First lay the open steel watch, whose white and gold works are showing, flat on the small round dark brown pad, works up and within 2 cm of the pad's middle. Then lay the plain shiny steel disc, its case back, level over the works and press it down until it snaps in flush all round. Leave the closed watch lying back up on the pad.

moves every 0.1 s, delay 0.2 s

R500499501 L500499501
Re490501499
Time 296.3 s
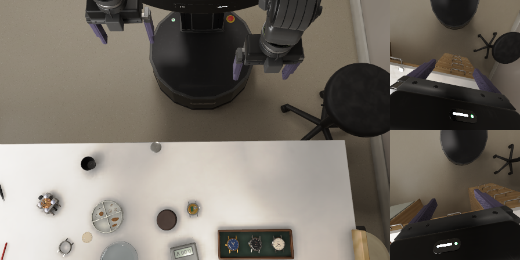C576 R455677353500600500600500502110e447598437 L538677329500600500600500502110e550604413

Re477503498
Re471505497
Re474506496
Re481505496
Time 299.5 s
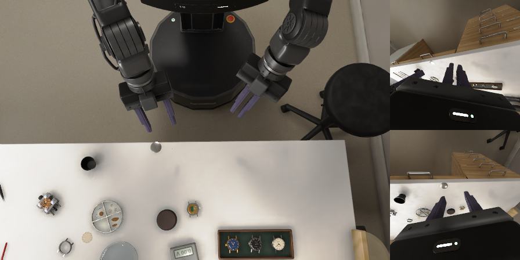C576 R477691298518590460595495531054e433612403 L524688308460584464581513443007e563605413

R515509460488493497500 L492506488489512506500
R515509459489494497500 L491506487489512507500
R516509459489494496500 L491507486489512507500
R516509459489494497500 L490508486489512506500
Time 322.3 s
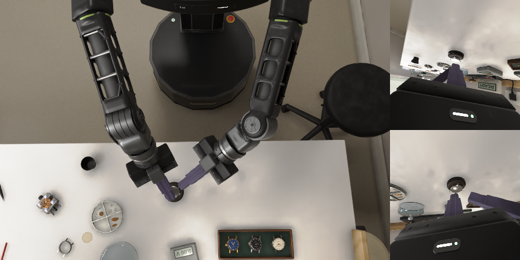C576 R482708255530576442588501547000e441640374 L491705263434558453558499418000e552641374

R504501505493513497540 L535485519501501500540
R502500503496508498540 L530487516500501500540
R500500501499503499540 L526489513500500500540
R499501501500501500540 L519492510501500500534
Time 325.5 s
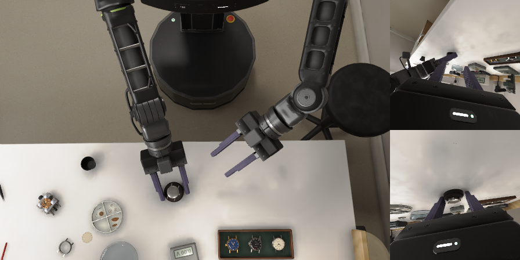C576 R485717256520568430596500527055e451632377 L514694275433558453557500418050e568625386

R499500501
R500498500
R499495499500500500495
R498494495
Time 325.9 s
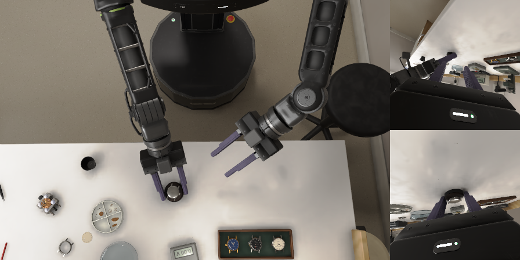C576 R484717256520568430596500527052e451632377 L514694275433558453557500418050e568625386

R497494489
R497496482
R495497477
R494498475
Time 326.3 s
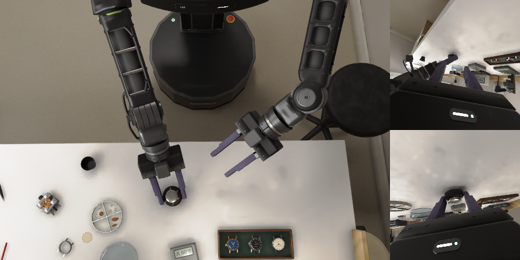C576 R483715252520569430596500527052e450634376 L514694275433558453557500418050e568625386

R494498476
R495500480
R496502486
R497503492
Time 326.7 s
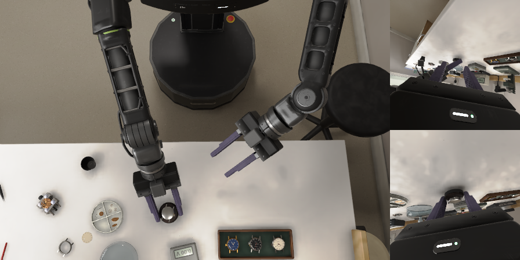C576 R481715241520569430596500527052e449646370 L514694275434558453558500418050e568625386

R499503497
R499503500499500500520
hold
hold
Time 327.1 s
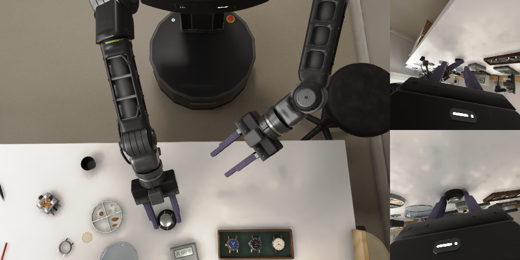C576 R480716237520568430596500527052e451653367 L514694275433558453557500418050e568625386

hold
hold
hold
hold
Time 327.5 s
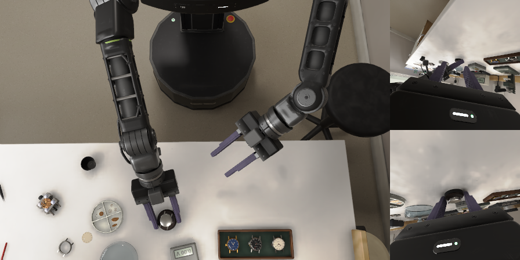C576 R480716237520568429596500527052e450653367 L514694275433558453557500418050e568625386

hold
hold
hold
R499495503
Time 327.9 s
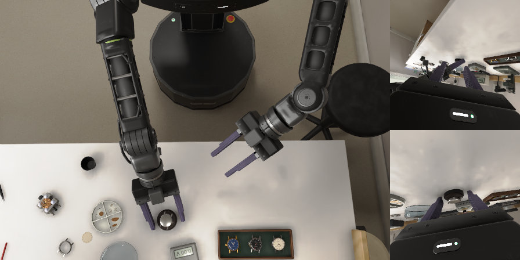C576 R480717237520568429596500527072e451653367 L514694275433558453557500418050e568625386

R498485508
R496474516
R494467527e484461519
R493467533 L500499502
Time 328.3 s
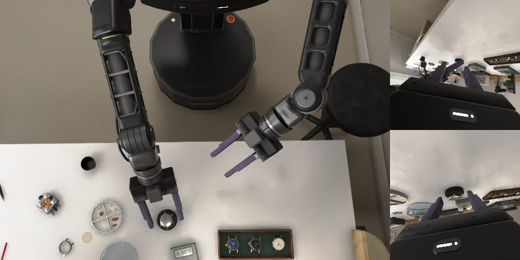C576 R479713239520568429596500527072e449650368 L514694275433558454557500418050e568625386

R492471533501500500500
R493478529
R495483523
R497489515
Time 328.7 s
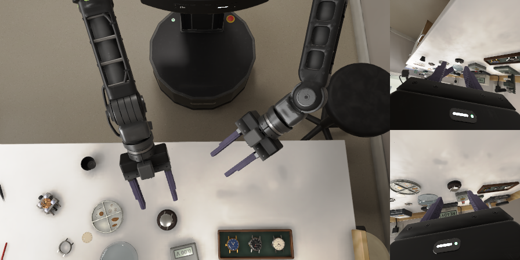C576 R475699253520568429596500527072e443631379 L514694275433558454557500418050e568625386

R499495507
hold
hold
hold
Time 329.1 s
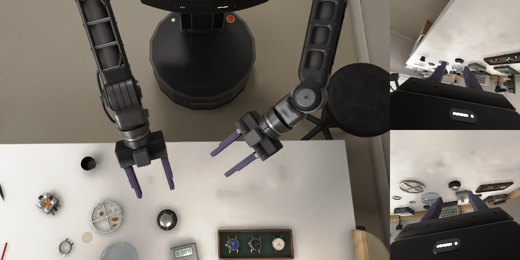C576 R474696258520568429596500527072e440625385 L514694275433558453557500418050e568625386

hold
hold
R501498501
hold
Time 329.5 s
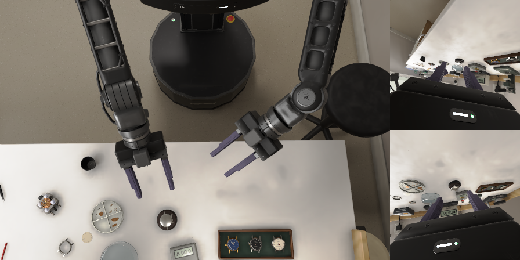C576 R474696258520568430596500527072e440625385 L514694275433558453557500418050e568625386

hold
hold
hold
hold
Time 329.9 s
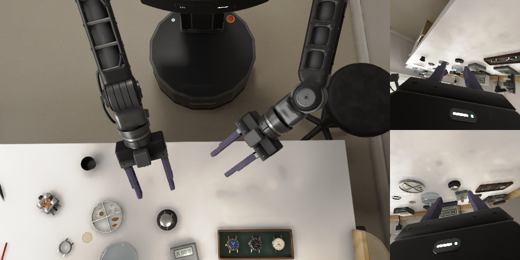C576 R474695258520568430596500527072e440625385 L514694275433558453557500418050e568625386

hold
hold
hold
hold
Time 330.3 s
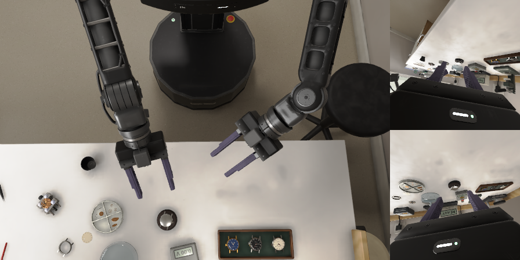C576 R474695258520568430596500527072e440625385 L514694275433558453557500418050e568625386

hold
hold
hold
hold
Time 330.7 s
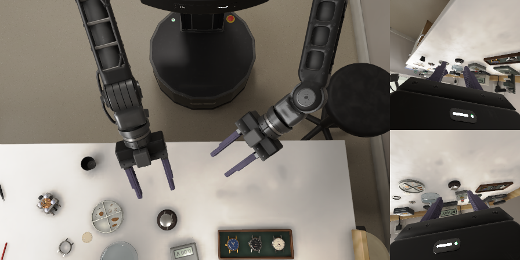C576 R474695258520568430596500527072e440625385 L514694275433558453557500418050e568625386

hold
hold
hold
hold
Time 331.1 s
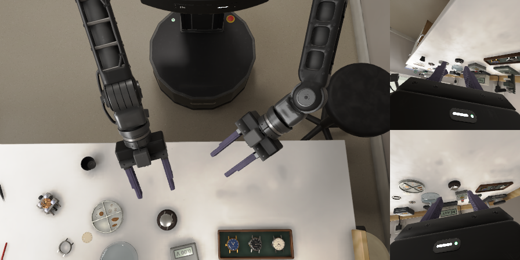C576 R474695258520568430596500527072e440625385 L514694275433558453557500418050e568625386

done
